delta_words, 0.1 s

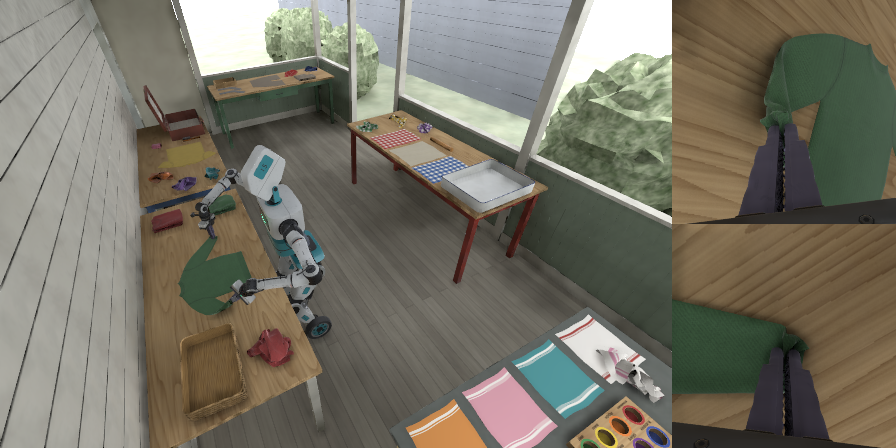R -942 1491 1711, 0 100 0, 24 0 97, 3. L -628 1411 1098, -62 73 27, -63 -68 38, 3. Base. Camera 1506, -3 64 77, 100 5 0

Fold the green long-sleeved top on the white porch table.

R down 4 tipaway 0 close 2 L right 1 up 3 away 6 tipaway 2 tipleft 7 close 3 B500500500
